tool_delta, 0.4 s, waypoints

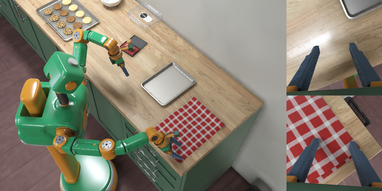R 143 1507 683, 58 81 2, 3 1 -100, 62. L -129 1405 1113, 23 97 9, 34 1 -94, 60. Camera 2439, -2 83 56, 100 2 0

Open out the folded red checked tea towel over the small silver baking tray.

R499500502 L500500500
